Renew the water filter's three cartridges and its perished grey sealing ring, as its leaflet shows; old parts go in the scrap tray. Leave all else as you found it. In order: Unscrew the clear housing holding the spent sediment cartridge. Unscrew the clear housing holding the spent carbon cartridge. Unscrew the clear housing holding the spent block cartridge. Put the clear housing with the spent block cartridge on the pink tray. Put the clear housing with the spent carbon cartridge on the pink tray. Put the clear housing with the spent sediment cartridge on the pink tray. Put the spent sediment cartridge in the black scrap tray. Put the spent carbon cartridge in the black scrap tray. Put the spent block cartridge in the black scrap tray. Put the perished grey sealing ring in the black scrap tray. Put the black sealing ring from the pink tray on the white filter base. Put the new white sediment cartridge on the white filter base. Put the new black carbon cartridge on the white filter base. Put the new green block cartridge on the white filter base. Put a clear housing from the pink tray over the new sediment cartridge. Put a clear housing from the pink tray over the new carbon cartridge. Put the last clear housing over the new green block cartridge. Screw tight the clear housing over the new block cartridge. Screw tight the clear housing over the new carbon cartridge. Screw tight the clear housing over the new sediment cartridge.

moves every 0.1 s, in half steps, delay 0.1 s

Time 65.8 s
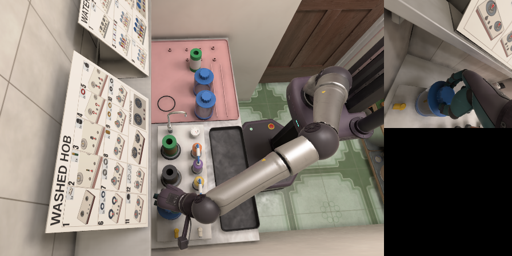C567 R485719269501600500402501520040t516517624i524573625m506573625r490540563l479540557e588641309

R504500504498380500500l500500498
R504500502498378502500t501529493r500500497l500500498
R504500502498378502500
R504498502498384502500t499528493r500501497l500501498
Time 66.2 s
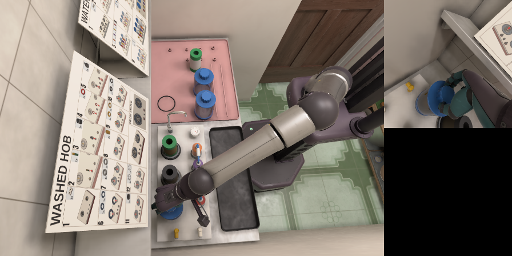C567 R485719269501600501413501452040t517518624i524573625m505573625r490540560l479540554e575631330

R502494504498418500500
R500492504496456500500
R502486504r499501498l500501498
R502482504
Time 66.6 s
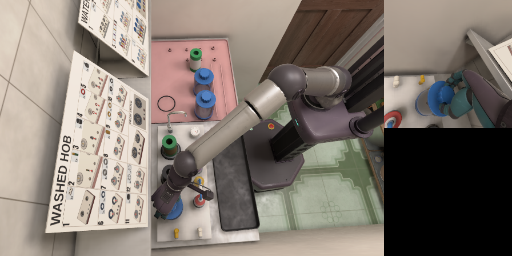C567 R486719269500600501441501419040t515518624i524572625m505573625r490541558l478541553e566633342

hold
Rt503529492r500502499
R500492502
hold
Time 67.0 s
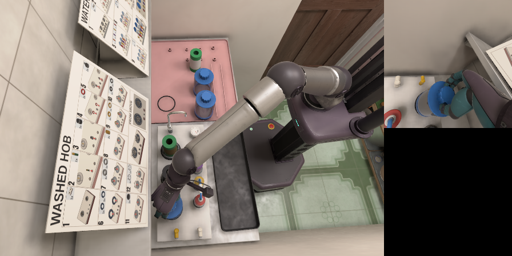C567 R486717269500600500442500418040t513518624i524572625m505573625r490542556l478542551e565633343

R502494502
hold
R510490502500502504500
R520480503500506512500
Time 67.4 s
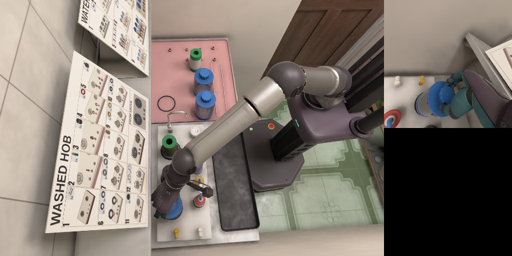C567 R486716269500600500442500418040t513518624i524572625m505573625r490543556l478542551e566632343

R530458503499516518500
R534434503497526522500
R528410505495536518500t504529492i497485496m501485495
R520396505496542512500
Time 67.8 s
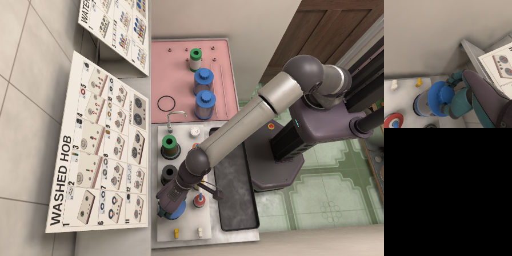C567 R489709269490599499435493425040t514518624i524572625m505573625r490543556l478542551e573624342

R510388504494546506500
R504386504494546502500
R501394526496540500500
R501410562498530500500
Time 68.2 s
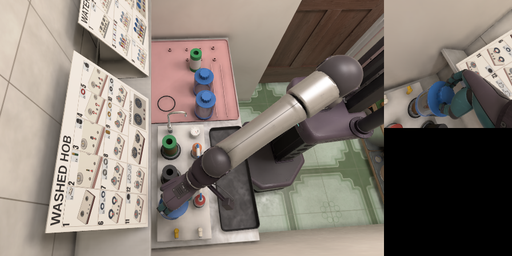C567 R491691270486599499418488444040t515517624i523572625m507573625r490543556l478542551e588615335

R502430598498518498500
R501448624e528456559
R500458634500504496500e519458569
R500464636
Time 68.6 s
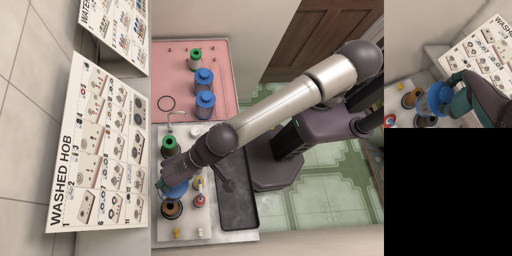C567 R491679289487599499412488454040t515517624i523572625m507573625r490543556l478542551e597606343

R500462636502500496500
R500462638
R498458638500500496500
R498456636
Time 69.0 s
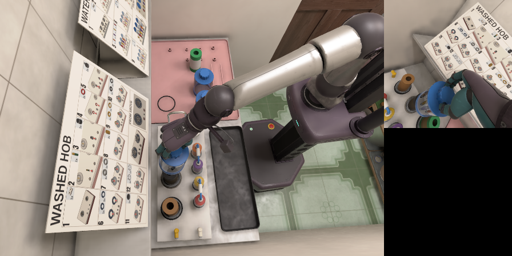C567 R490674309489599500412490454040t515517624i523572625m507573625r490543556l478542551e599602353

R498456636500502496500
R498458636
R500464638500502496500
R502470640500502496500
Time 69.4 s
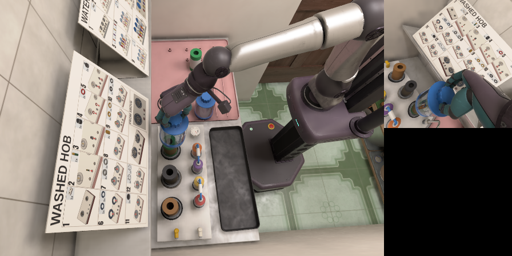C567 R490667335491600500411492455040t515517624i523572625m507573625r490543556l478542551e603598365

R502478640500502496500
R502488640
R502502640500504498500
R500516638500504498500
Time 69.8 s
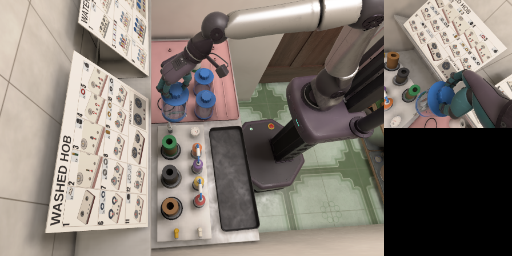C567 R490665359493600500410494456040t515517624i523572625m507573625r490543556l478542551e603597372

R496536634500504496500
R493554626
R491570618500502496500
R489582610e450526536
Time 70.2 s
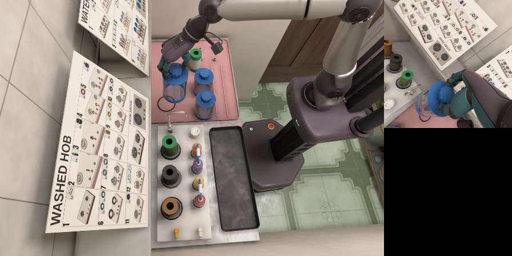C567 R489671378495600500410495457040t515517624i523572625m507573625r490543556l478542551e600598377

R492590604500502498500e446530538
R494596600500502498500
R500598598500504498500
R504598598500504498500
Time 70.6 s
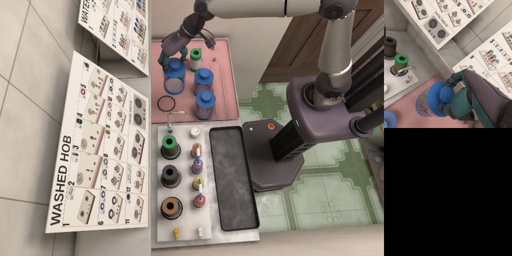C567 R487687396497600500409497458040t515517624i523572625m507573625r490543556l478542551e592603384

R510596598500502498500
R516594599500502498500
R522596597500502498500
R524598595500502498500
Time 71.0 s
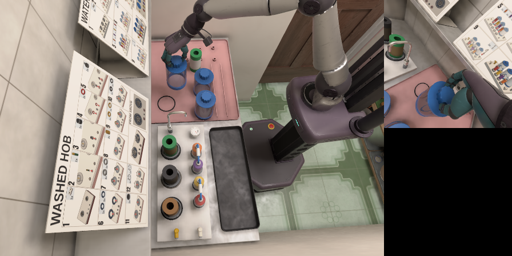C567 R489706415498600500408499460040t515517624i523572625m507573625r490543556l478542551e583611396

R523600579500502498500
R518602557500502498500
R513592533
R508572512
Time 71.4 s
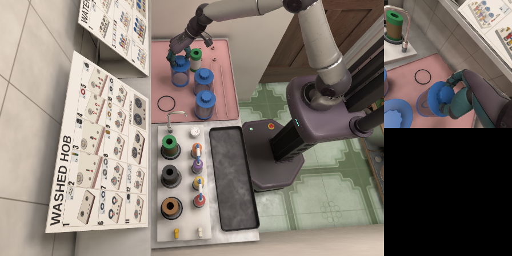C567 R492724426500600500408500461040t515517624i523572625m507573625r490543556l478542551e578620407

R506546504
R504522498
hold
hold
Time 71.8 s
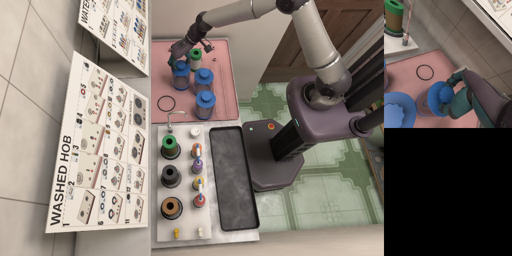C567 R492730427500600500408500461040t515517624i523572625m507573625r490543556l478542551e577622409

hold
hold
hold
R502498498t504529492i499485496m499486496
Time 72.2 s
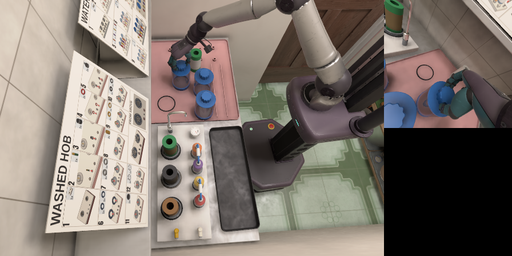C567 R492730427500600500408500461040t515517624i523572625m507573625r490543556l478542551e577622409

R502498496
hold
hold
R502496498
